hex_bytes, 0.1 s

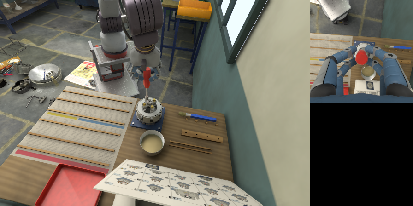R -10 369 446, 4 95 32, 100 -1 -9, 18, tips 18 -18 146, 18 17 146, -18 17 147, -18 -18 146. Camera 626, 4 77 64, 100 -5 0

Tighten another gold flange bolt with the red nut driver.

7FE7FE7FF800800800D9C800800800800800800800800800800800800
